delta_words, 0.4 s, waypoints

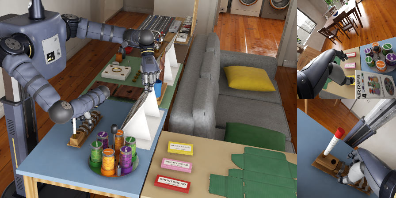R -274 968 1476, 0 100 -1, -97 0 24, 49, tips 15 3 125, 15 91 126, 6 43 75, -10 40 66, -21 39 60. L 33 691 1397, 0 100 0, -24 0 97, 66, tips 15 -6 124, 24 -87 125, 6 -88 125, -10 -40 66, -21 -39 60. Base. Camera 1034, 3 48 88, 100 -7 0

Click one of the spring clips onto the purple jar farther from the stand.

R right 1 down 27 close 6t500505500i500495500m500500500r500500500l500501500 L right 0 open 1t500500500i500500500r500500499l500500500 B500500500
